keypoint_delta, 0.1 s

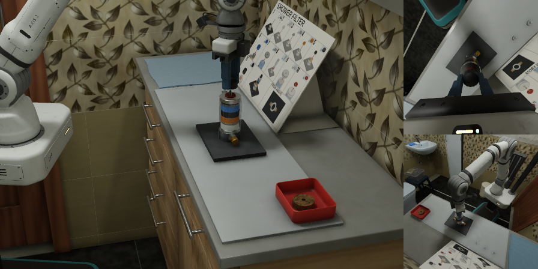R 71 561 1374, 1 100 0, 52 0 85, 35. Base. Camera 1604, 0 46 89, 100 0 0

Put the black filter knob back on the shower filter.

R500507500506501510495501490 B500500500
